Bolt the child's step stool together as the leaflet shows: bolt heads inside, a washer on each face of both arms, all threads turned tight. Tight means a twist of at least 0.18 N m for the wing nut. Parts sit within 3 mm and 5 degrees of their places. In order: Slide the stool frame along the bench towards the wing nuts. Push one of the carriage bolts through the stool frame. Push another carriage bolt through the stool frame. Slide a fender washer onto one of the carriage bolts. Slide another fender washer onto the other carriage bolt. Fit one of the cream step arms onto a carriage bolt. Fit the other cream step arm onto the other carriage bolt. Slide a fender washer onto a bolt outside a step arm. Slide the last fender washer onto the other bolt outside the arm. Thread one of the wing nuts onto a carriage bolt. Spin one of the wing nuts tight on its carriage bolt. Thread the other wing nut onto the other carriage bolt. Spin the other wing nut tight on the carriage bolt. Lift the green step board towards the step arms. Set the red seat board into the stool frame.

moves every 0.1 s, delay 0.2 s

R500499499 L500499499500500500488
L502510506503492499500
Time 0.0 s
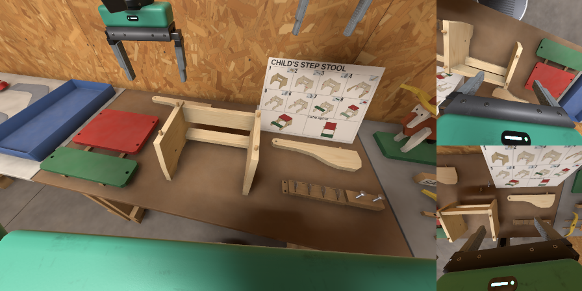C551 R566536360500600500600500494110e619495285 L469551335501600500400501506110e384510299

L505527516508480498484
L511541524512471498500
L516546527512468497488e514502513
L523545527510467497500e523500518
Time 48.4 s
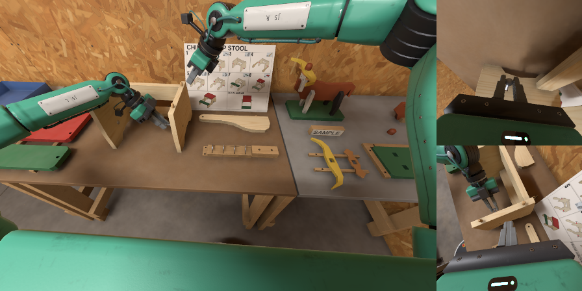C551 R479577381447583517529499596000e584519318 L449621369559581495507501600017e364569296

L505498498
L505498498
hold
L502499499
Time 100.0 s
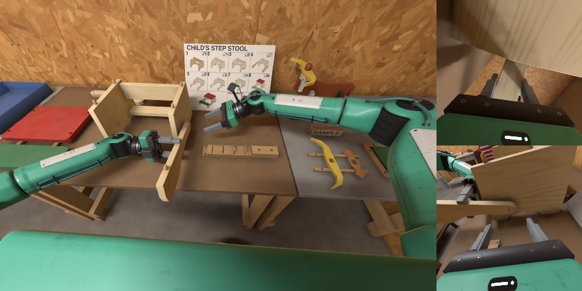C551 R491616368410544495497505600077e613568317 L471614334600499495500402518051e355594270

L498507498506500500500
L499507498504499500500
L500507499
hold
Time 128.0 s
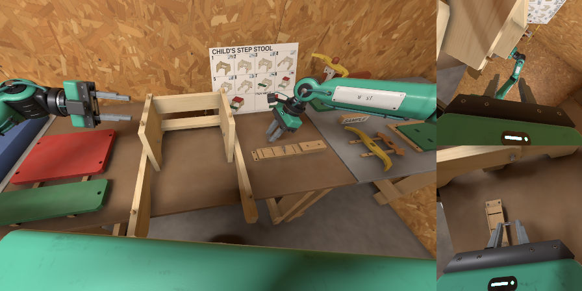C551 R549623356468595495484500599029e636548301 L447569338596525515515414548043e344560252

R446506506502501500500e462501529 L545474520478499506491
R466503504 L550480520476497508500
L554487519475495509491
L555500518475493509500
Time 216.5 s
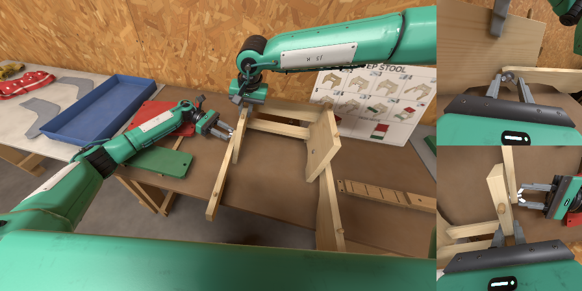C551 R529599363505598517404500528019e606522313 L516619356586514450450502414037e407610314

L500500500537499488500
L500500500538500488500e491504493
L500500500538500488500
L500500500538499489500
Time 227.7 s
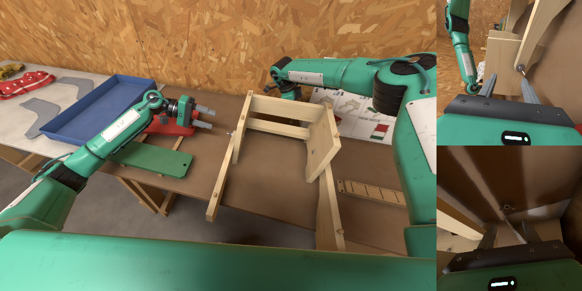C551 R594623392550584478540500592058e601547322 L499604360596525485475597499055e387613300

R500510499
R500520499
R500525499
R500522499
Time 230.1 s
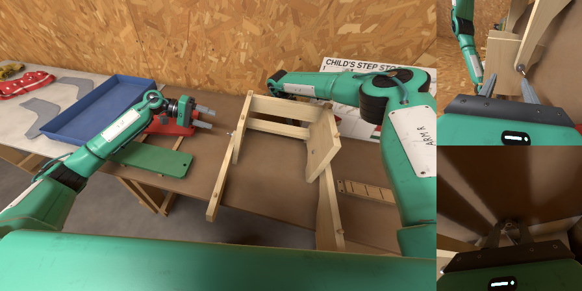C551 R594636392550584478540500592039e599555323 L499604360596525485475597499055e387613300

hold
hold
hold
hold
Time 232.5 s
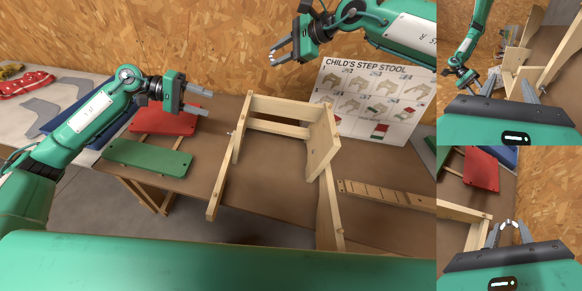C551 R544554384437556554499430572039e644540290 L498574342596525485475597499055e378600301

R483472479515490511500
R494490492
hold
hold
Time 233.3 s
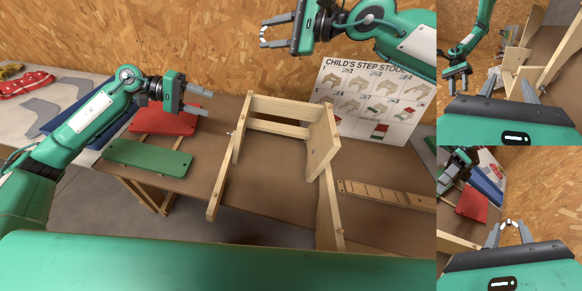C551 R534541375420529552504415552039e647546287 L498574342596525485475597499055e378600301

R499500499
R498500499
hold
hold
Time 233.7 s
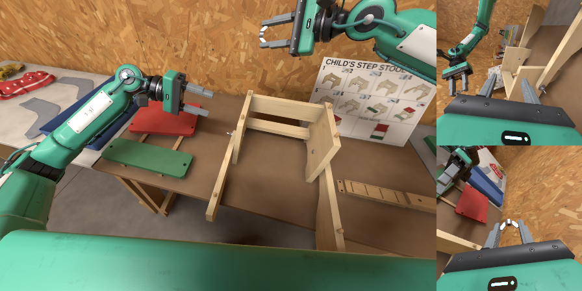C551 R534541375420529552504415552039e647546288 L498574342596525485475597499055e378600301

hold
B498497498
B493490493
B485479486
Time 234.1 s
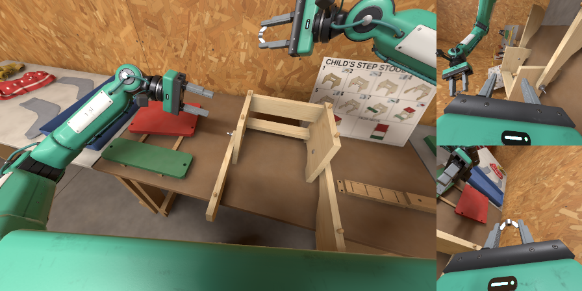C551 R534541375420529552504415552039e647546287 L498574342596525485475597499055e379600300

R504498496500500501500 B477467478
B470458472
B465451467
B463449465
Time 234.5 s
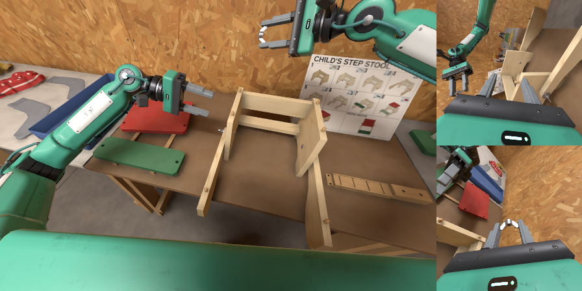C551 R534541375420529552504415553039e652546283 L499574342596524485475597499055e383600300

R498499499 B462448464
B464452467
B468456470
B474464475
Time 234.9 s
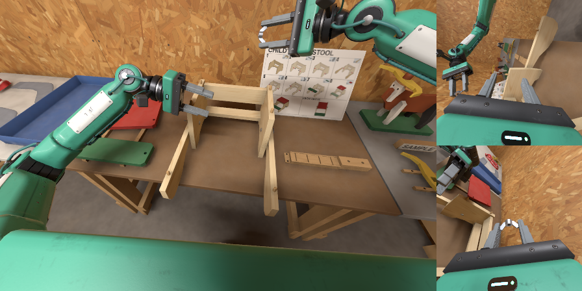C551 R534541375420528552504415553039e650546284 L498574342596525485475597499055e381600300

B481473481
B489484489
hold
hold
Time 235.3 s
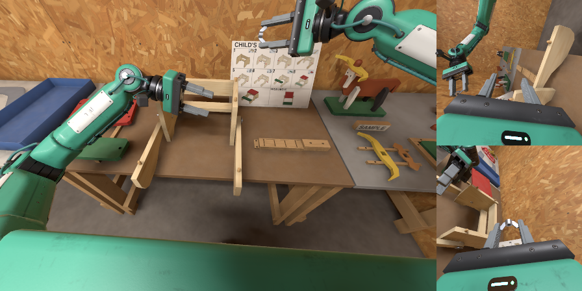C551 R533541375420528552504415552039e646546288 L498574343596525485474597499055e378600301

hold
hold
hold
hold
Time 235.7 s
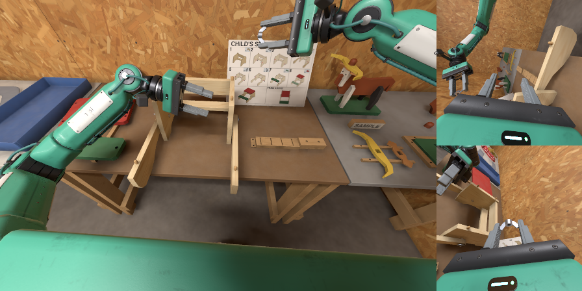C551 R534541375420529552504415553039e647546287 L498574342596525485475597499055e379600300

hold
hold
hold
hold
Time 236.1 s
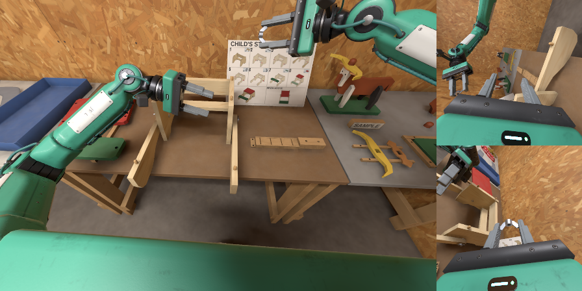C551 R534541375420528552504415553039e647546288 L498574342596525485475597499055e378600301

hold
hold
hold
R501523498495499499500 L500497503488494503495
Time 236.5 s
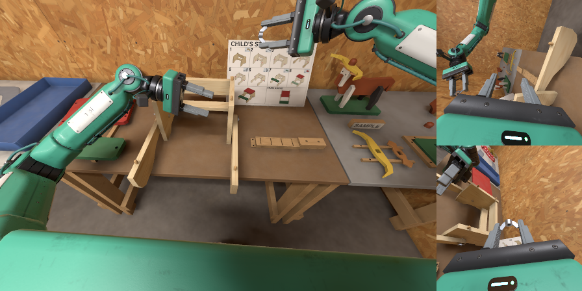C551 R534541375420528552504415553039e647546288 L498574342596525485475597499055e378600301

R503547498489497499500 L500495507475487507491
R503559499487496500500 L501494509469484508500
R501558500487496501500 L502496509469485506496
R500557499488497501500 L502497509469485505500
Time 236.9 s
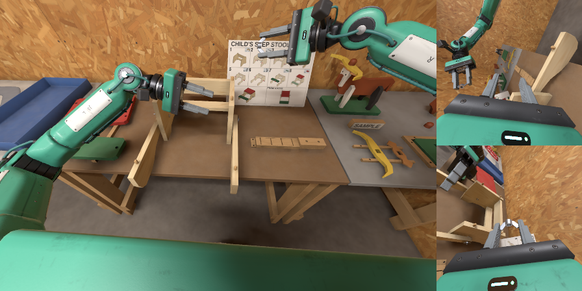C551 R535553375419534547502421561039e648553288 L498573345596528490471592474046e376594302

R500557498489499501500 L502498510469484504496
R501557498490500501500 L502499510469483503500e495481503
R501557498490501501500 L502501509469483502496
R501557498490502501500 L502501510468484502500
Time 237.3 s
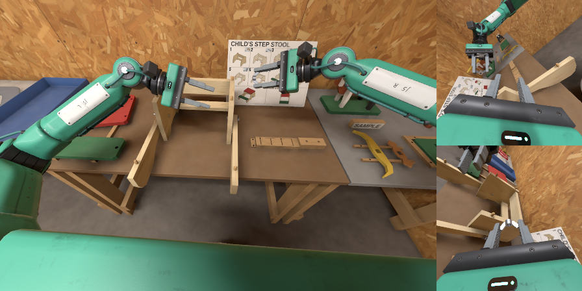C551 R535578375417540538501432573039e647563289 L499572349595531498477568431038e374587303

R501557499491503500500 L503502510468484501495
R499556502493503500500 L503504511469483501500
R496552504494503500500 L503505511469482500496
R496533502496502500500 L502505511469482500500
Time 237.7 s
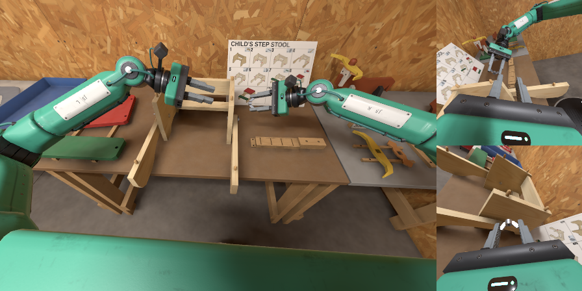C551 R535605375417544535504443582039e645573290 L500574354594534507499524403029e373581304

L502506511469482499496
R500499499500501499500 L502508510470482499500e502485505
L503509510470482499496e503484506
L503509511470481498500e502485505
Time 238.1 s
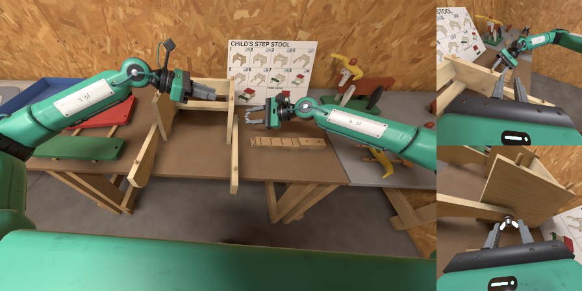C551 R534614376418546535506447584039e644576291 L501576359592537514521485403021e373575305

L503510511470481498496e504487506
L502512511471481498500e506487507
L502513511470480498496
L501513511471480497500
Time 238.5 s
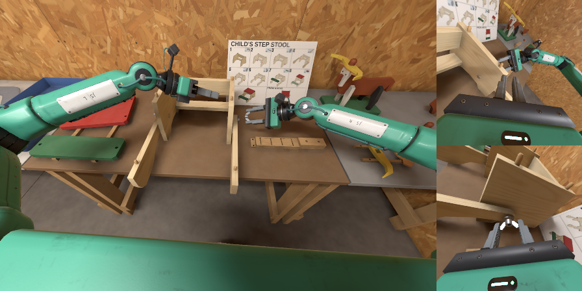C551 R534614376418546535506447584039e644576291 L502581364588542521543446428013e374569308

L501514510471480497500
L502516510471479497500
L502517510471479498491
L501517511472479498500
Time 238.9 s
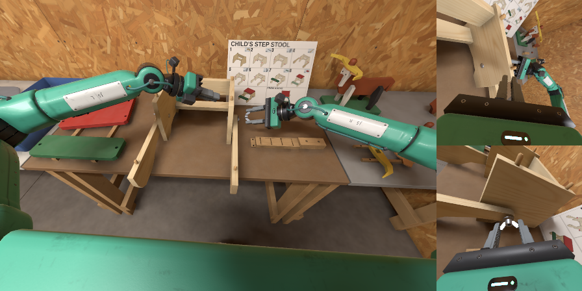C551 R534614376418546535506447584039e644576291 L503587369583548527555422471009e376564310

L500519510472479497500
L500520510472478497500e511495509
L500521510472478497500e512493510
L501523509472478498500e515495511
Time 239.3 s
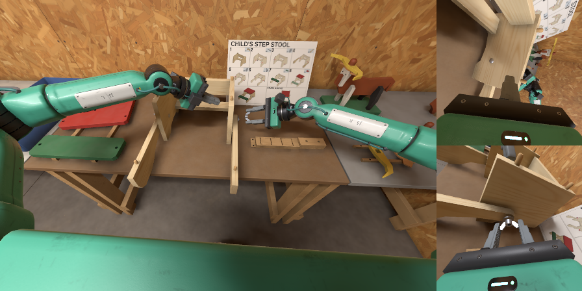C551 R534614376418546535506447584039e644576291 L503595374577556530552417521000e380562314

L501524509472477498500e514501510
L501526508473477498500e516504511
L502528507473477498500e518505512
Re499500502 L506531507473478498500e522506512
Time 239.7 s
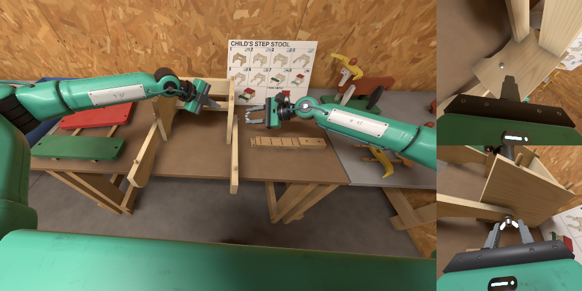C551 R534614376418546535506447584039e644576291 L504605378570566529534434567000e386561318

L511532506475479499500
L508521503484486500500
hold
L499499498
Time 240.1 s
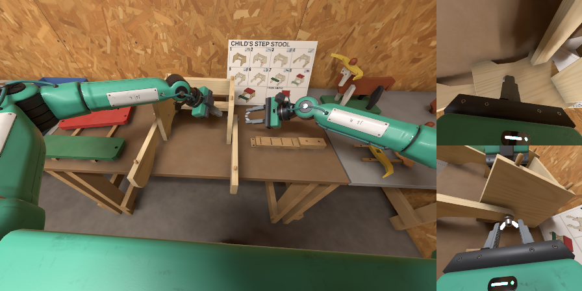C551 R534614376418546535506446584039e644575291 L507618381564574523508463593000e393563322

hold
L500499499
hold
R500499499
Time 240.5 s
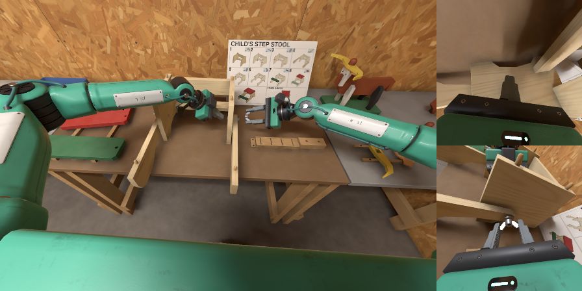C551 R534614376418546535506446584039e644575291 L507619381563574523507465594000e394563323

hold
hold
hold
hold
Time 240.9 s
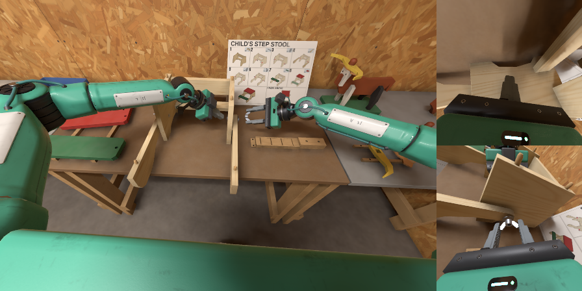C551 R534614376418546535506447584039e644575291 L507619381563574523507465594000e394563323

R500498499
hold
hold
hold
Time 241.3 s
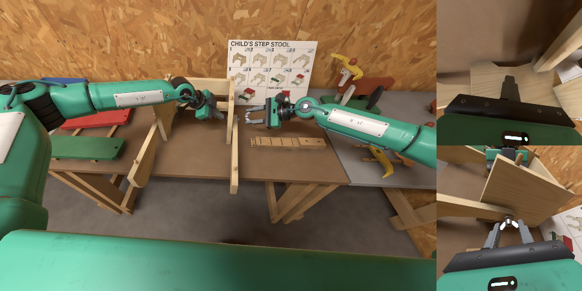C551 R534613376418546535506447584039e644575291 L507619381563574523507465593000e394563322

hold
hold
L503501497
L506503496500499499500
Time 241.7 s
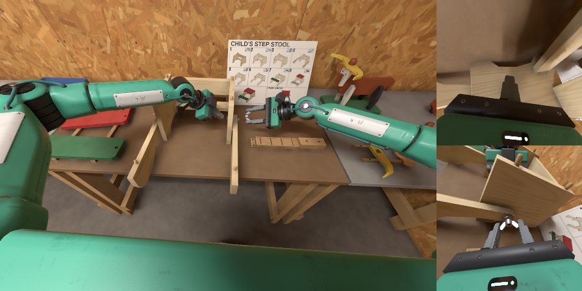C551 R534613376418546535506447584039e644575291 L507619382563574523507465593000e393563322

L508503496
L507501498
L504499499
hold
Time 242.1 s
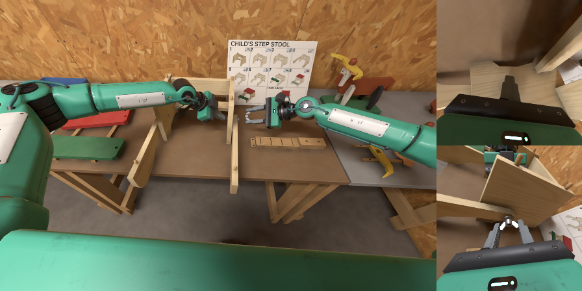C551 R534613376418546535506447584039e644575291 L509620381564574524506465594000e395563323

hold
L500499498
hold
hold
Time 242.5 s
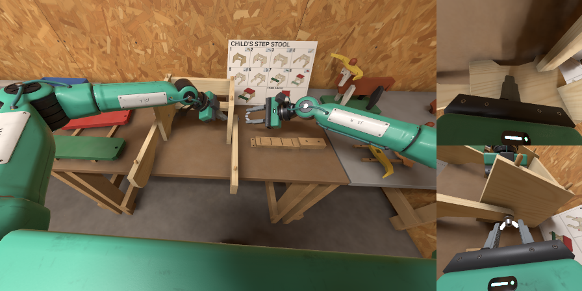C551 R534613376418546535506447584039e644575291 L510620381563574524506465594000e395563324

hold
hold
hold
hold
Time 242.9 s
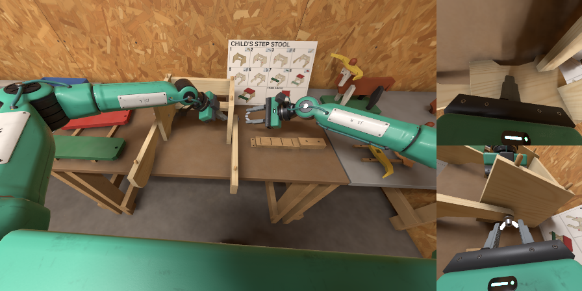C551 R534613376418546535506447584039e644575291 L510620381563574524506465594000e395563324

hold
hold
hold
R499500500
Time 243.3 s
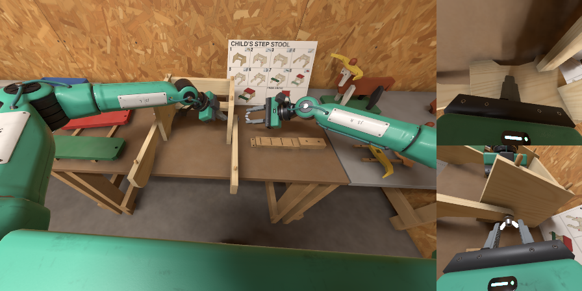C551 R534613376418546535506447584039e644575291 L510620381563574524506465594000e395563324

R498506503
R497513506
R497517508
R496516507
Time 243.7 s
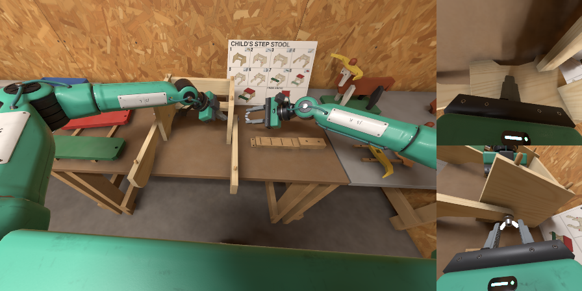C551 R534615377418546535506447584039e643577292 L510620381563574524506465594000e395563324

R497510504
R499503501
hold
hold
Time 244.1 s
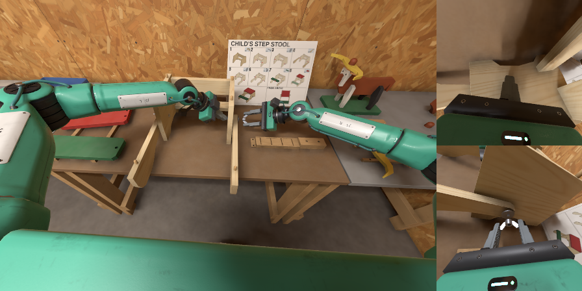C551 R533621379418546535506447584039e641580293 L510620381563574524506465594000e395563323

hold
hold
hold
hold
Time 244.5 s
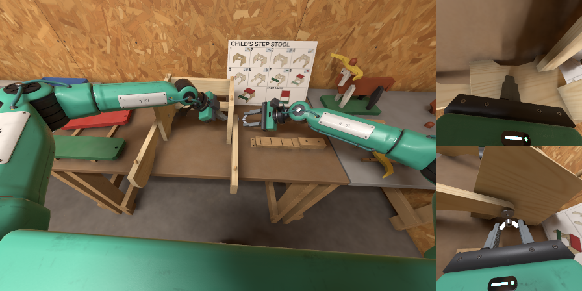C551 R533621380418546535506447584039e641580294 L510620381563574524506465594000e395563323

hold
hold
hold
hold
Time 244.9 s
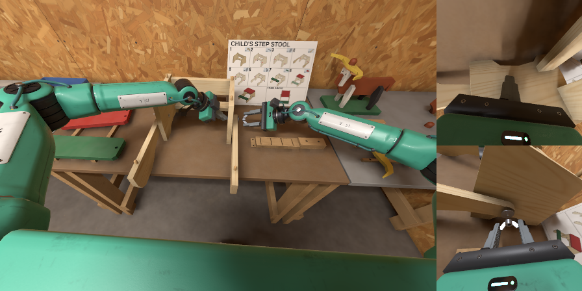C551 R533621380418546535506447584039e641580294 L510620381563574524506465594000e395563323

hold
hold
hold
hold
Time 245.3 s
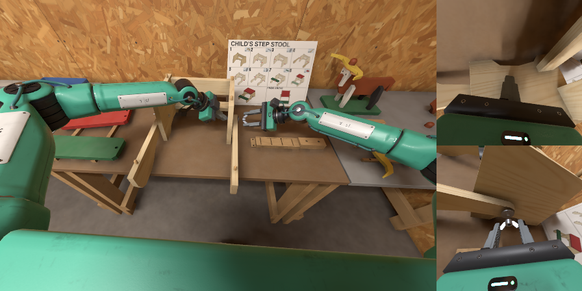C551 R533621380418546535506447584039e641580294 L510620381563574524506465594000e395563323

hold
hold
hold
hold
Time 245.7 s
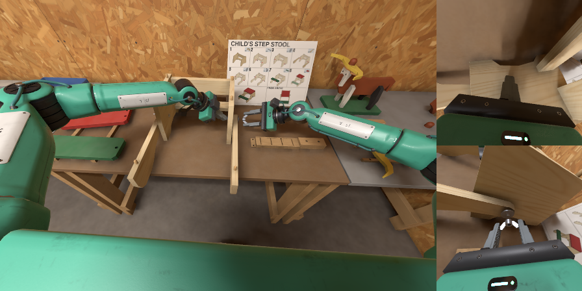C551 R533621380418546535506447584039e641580294 L510620381563574524506465594000e395563323

hold
hold
R498499499
R495499498
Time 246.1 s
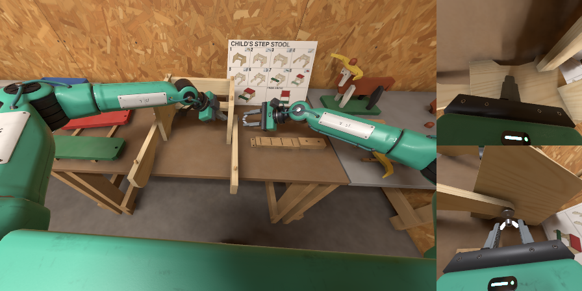C551 R533621380418546535506447584039e641580294 L510620381563574524506465594000e395563323

R494498499
R494498499
R495499499
R495499499
